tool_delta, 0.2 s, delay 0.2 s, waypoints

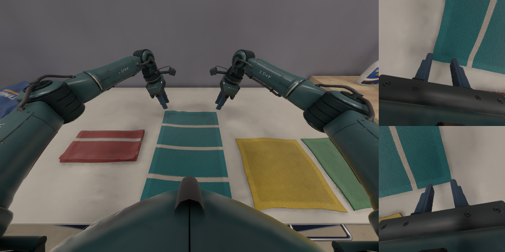R 139 361 497, -27 96 2, 5 -1 100, 34. L -115 364 509, 26 97 1, -4 2 -100, 37. Base. Head 0 46. Camera 1253, 0 72 70, 100 0 0

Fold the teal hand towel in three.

R500499503500500499473 L499500503500500500471 B500500500 E500500
